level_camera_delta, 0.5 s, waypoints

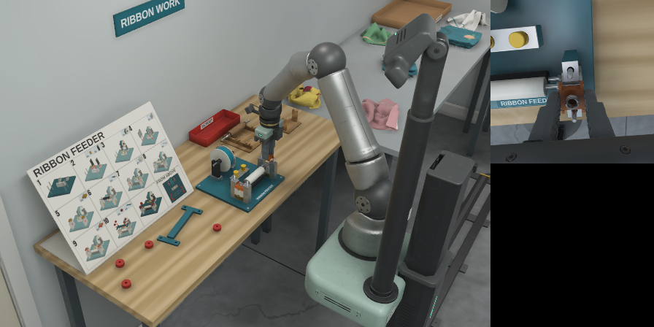R 91 1065 1552, 0 100 0, 57 0 82, 25. Base. Camera 1174, 1 58 81, 100 -1 0

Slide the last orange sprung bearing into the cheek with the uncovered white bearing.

R499511500500500498494 B500500500
